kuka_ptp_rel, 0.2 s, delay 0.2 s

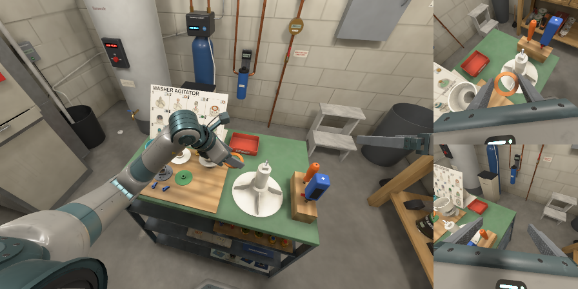R joints 28 51 3 125 -113 87 15, 612 -363 345, 69 35 -63, 37 -92 -11, 128. L joints 37 24 -34 134 -133 102 17, 540 56 226, 42 -45 -78, -74 -67 -1, 68. Torso joints 818. Base. Camera 134 18 705, 68 17 -72, 24 -97 0

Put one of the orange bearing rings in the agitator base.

R: PTP_REL {A1 0.13, A2 0.00, A3 -0.08, A4 0.09, A5 -0.02, A6 0.09, A7 0.13}
L: PTP_REL {A1 4.28, A2 -1.95, A3 -5.70, A4 -2.99, A5 -0.53, A6 -2.71, A7 3.55}
L: GRIP(58.2)
